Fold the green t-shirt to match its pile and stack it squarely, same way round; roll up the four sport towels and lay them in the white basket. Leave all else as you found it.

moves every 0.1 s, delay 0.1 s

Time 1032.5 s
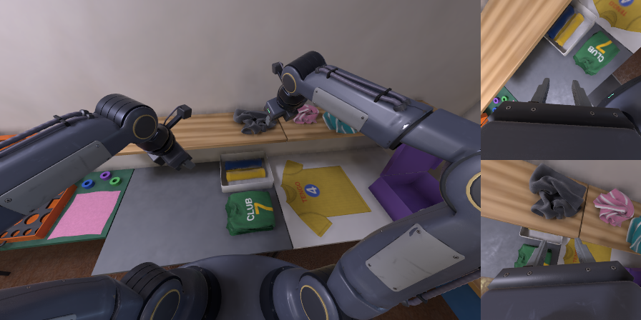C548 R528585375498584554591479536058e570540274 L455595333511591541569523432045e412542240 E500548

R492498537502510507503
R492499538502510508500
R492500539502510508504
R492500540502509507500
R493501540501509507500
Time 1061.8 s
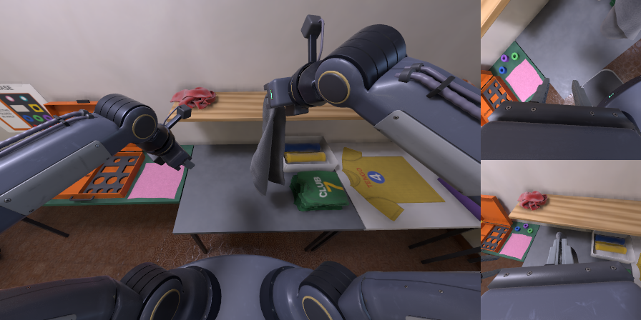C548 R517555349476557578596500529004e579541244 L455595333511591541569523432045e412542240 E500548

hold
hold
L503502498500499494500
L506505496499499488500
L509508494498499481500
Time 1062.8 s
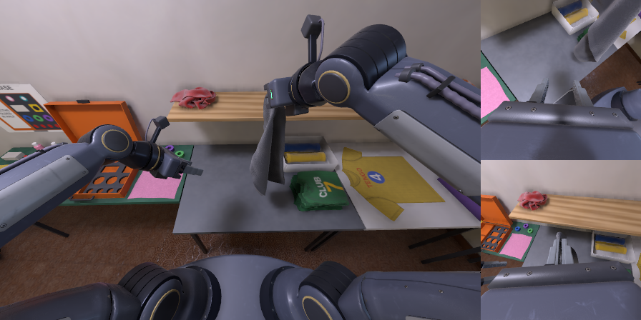C548 R517555349476557578596500530004e579541245 L462602330557573539573478435049e410545232 E500548

L512509496502500476500
L510508497508503480503
L509507497515507485500
L510508497520509489500
L510508496523510490500
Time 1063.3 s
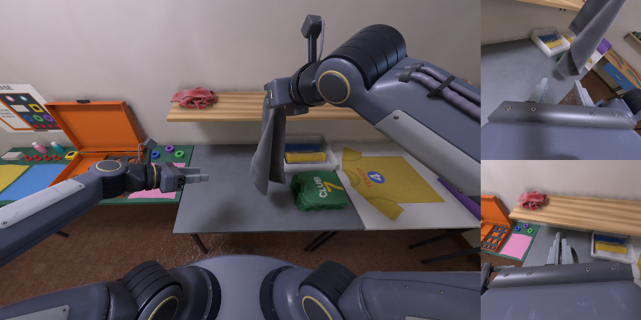C548 R517555349476557578596500530004e579541245 L468607328581541542556468424052e407545236 E500548

L510508496523510490503
L509507497523509491500
L508507498523508492500
L506505499520507492500e547490573
L504504499515505494500e530501560
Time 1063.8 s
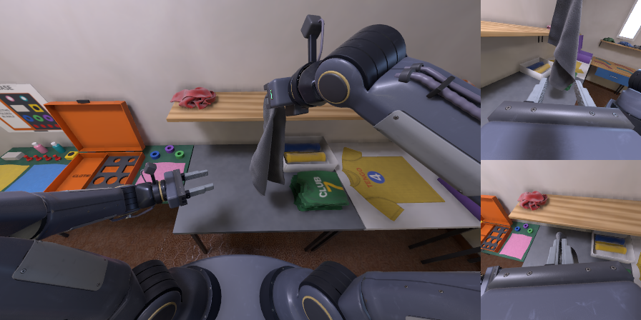C548 R517555349476557578596500529004e579541244 L472611326592510538539494408055e424537265 E500548

L502502499509503496500e515504536
L501500498
hold
hold
hold
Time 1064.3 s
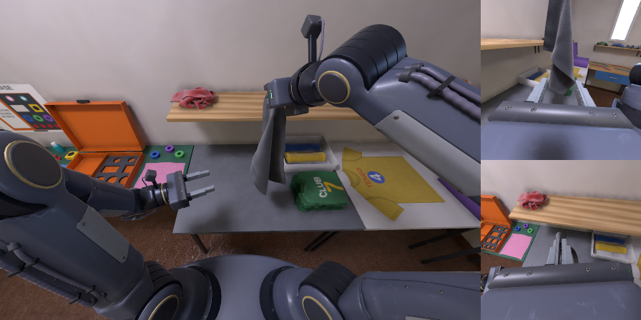C548 R517555349476557578596500529004e579541244 L473612326593504536536500407055e428538274 E500548

hold
hold
hold
hold
hold
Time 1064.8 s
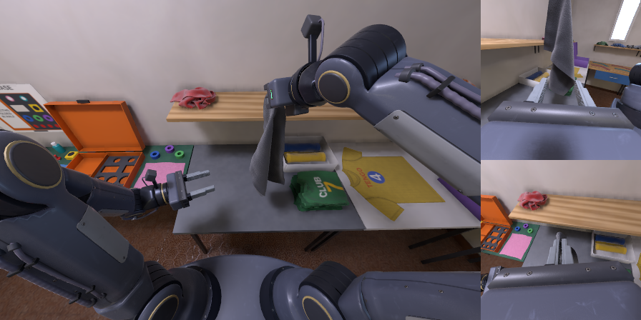C548 R517555349476557578596500529004e579541244 L473612326593504536536500407055e428538274 E500548

hold
hold
hold
hold
hold
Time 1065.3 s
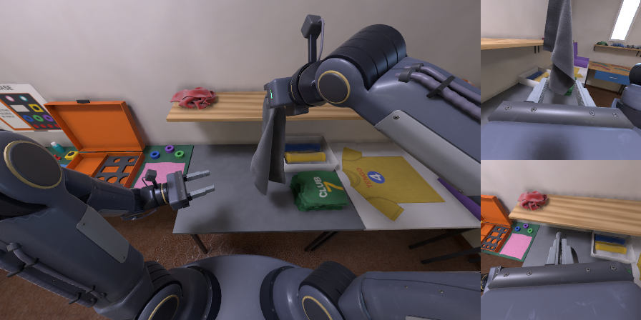C548 R517555349476557578596500529004e579541244 L473612326593504536536500407055e428538274 E500548

hold
hold
hold
hold
hold
hold
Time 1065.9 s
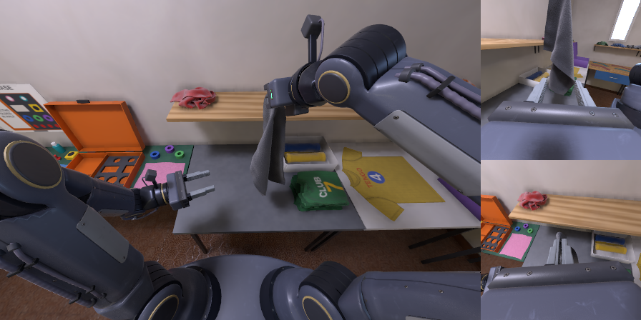C548 R517555349476557578596500529004e579541244 L473612326593504536536500407055e428538274 E500548

hold
hold
hold
hold
hold
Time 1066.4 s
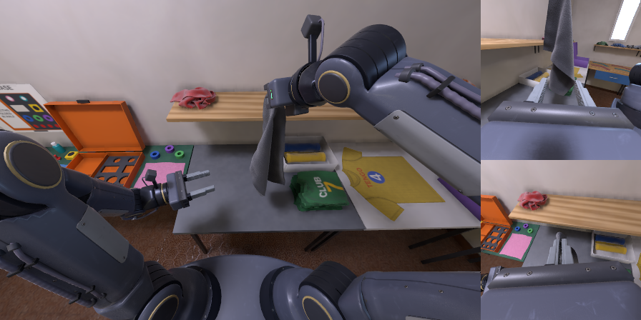C548 R517555349476557578596500529004e579541244 L473612326593504536536500407055e428538274 E500548

hold
hold
hold
hold
R499500499500497500500 L499500500500501499500
R499500499500493500500 L497499502501502498500
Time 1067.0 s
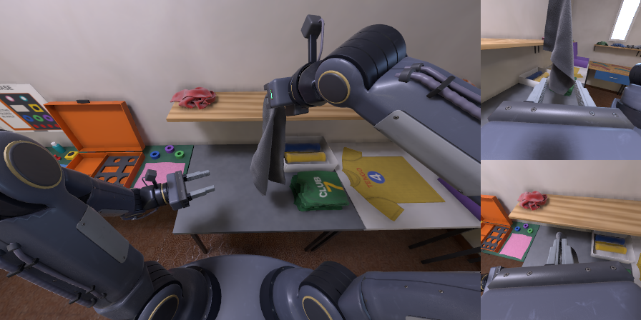C548 R517555349476557578596500529004e579541244 L473612326593504536536500407055e428538274 E500548

R499501500501490500500 L496499504501502498500
R498501500501487501500 L496500505501503497500
R497501499501486501500 L495501505501503497500
R497500500501485501500 L495501506501503497500
R498500500501486501500 L495501506501503496500
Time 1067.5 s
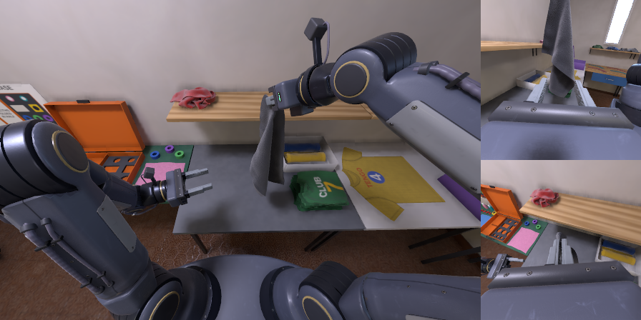C548 R515556350459556572587501550004e580541243 L470612329595499532532500405055e431541285 E500548

R498501500501486501500 L496502507501502496500
R497502499501485500500 L496502508501502497500
R497501499501485500500 L496502508501503497500e497510517
R498501499501486501500 L497503508501503496500e494511517
R498501499501486501500 L497503508501503496500e494511516
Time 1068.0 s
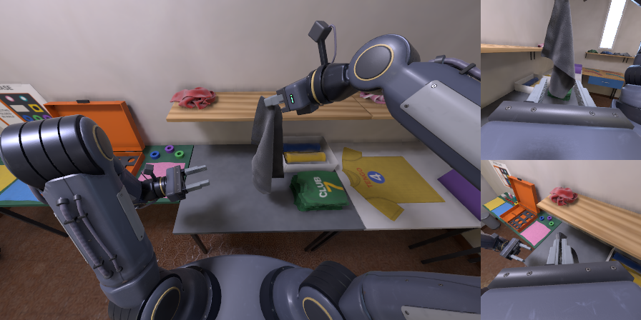C548 R514556350442555560573501569004e579541244 L468613333596493527527499404055e431546294 E500548

R498501499501486500500 L498503508501503497500e495510514
R498501499501485500500 L499503508502503497500e495510514
R497502500501485501500 L499504509501503496500e494512515
R497501500501486501500 L499504510501503496500e493513515
R498501500501486502500 L499504510501504495500e491514515
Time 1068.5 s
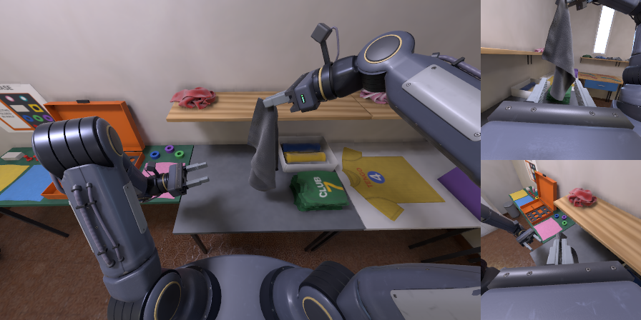C548 R513557351427553544552500586004e576539250 L467615338597485521521500402055e428552302 E500548

R498501499501486502500 L500505510501505495500e488516515
R498501500501486502500 L500506511500505495500e486518515
R497501500500486502500 L499507512501505495500e486518514
R497502500500486502500 L499507512501505495500e486520514
R498502500501486501500 L500508512500504495500e487521513
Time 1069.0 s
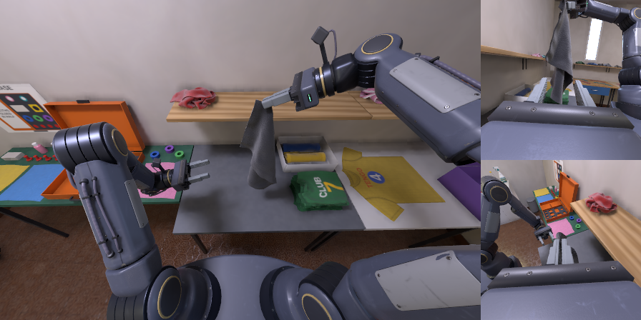C548 R512558351416549522526501597004e571538262 L467619346596475511511500401055e420563311 E500548

R498502500501485501500 L500509513501504495500e486522513
R498502500500486502500 L500508513501504495500e487523513
R498501500500489502500 L500507511500504496500e489520510
R499500499500492501500 L500505507500503497500e492515507
L500502502
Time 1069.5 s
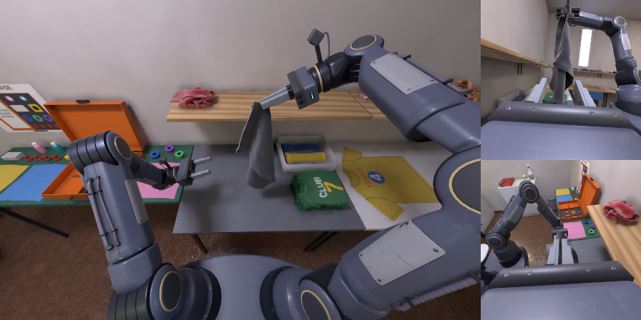C548 R511559352412547502502500600004e567539273 L467624352594466503503499400055e414573317 E500548

R500500499
R500500498500499500500
hold
hold
hold
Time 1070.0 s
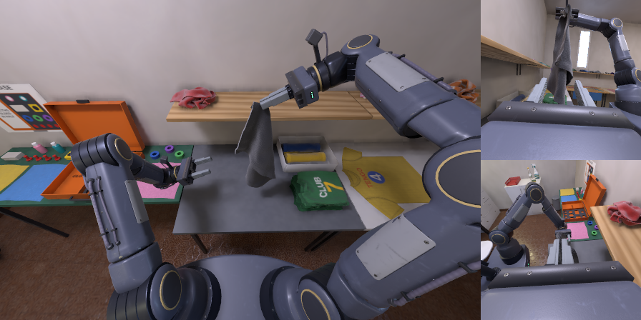C548 R511560352412547499500500600004e567539274 L467624353594466502503500400055e414574317 E500548

L500499499
hold
hold
hold
hold
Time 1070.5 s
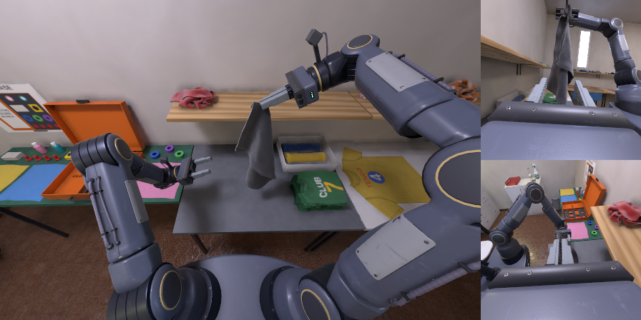C548 R511560352412547500500500600004e567539274 L467624353594466503503500400055e414574317 E500548

hold
hold
hold
hold
hold
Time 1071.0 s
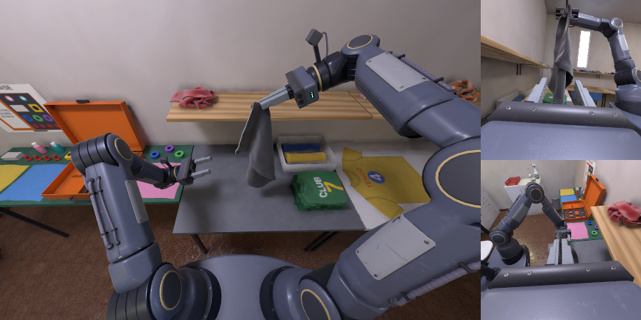C548 R511560352412547500500500600004e567539274 L467624353594466503503500400055e414574317 E500548

hold
hold
hold
hold
hold
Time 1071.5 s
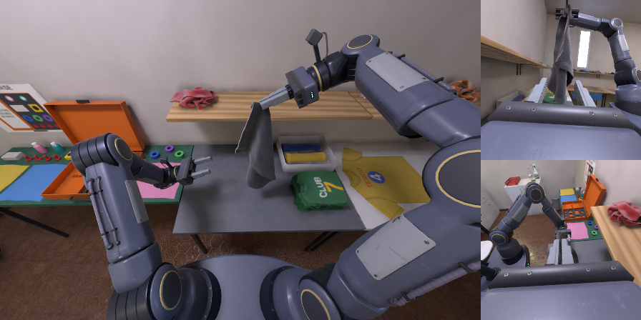C548 R511560352412547500500500600004e567539274 L467624353594466503503500400055e414574317 E500548

hold
hold
hold
hold
hold
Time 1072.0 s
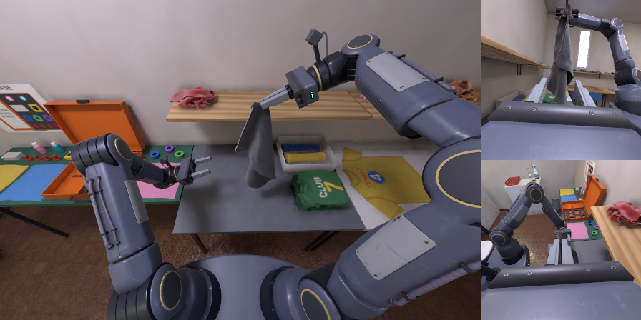C548 R511560352412547500500500600004e567539274 L467624353594466503503500400055e414574317 E500548

hold
hold
hold
hold
hold
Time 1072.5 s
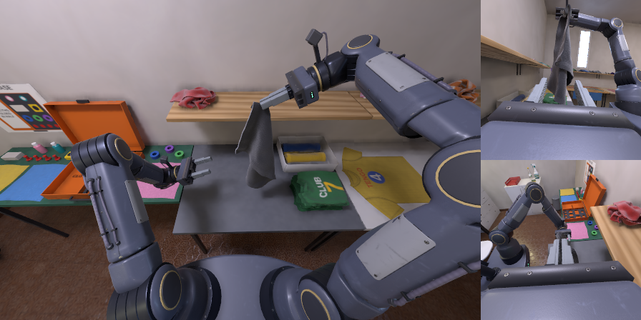C548 R511560352412547500500500600004e567539274 L467624353594466503503500400055e414574317 E500548

hold
hold
hold
L505495496501497499497e494498495
L511490493501494497492e488494490
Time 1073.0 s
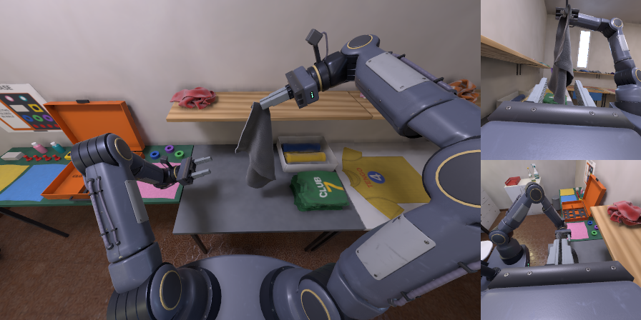C548 R511560352412547500500500600004e567539274 L468623353594465504504500400055e413573316 E500548

L517484491501490495500e485492486
L522481492501488495487e490491487
L525480494501487494500
L525481497501488494497
L525482501501490495500
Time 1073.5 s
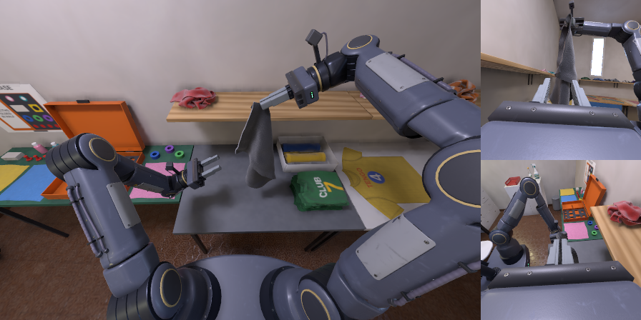C548 R511560352412547500500500600004e567539274 L478615350588456521523500403039e409569311 E500548

L524483503501493497500
L521486504
L515490504
L507495503
L502498500
